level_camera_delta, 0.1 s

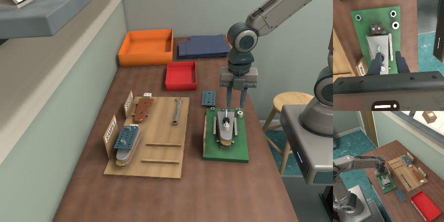R 193 507 742, 0 100 0, 99 1 -17, 31. Base. Camera 617, -4 58 82, 100 7 0

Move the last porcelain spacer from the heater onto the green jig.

R474502460500500500500 B500500500
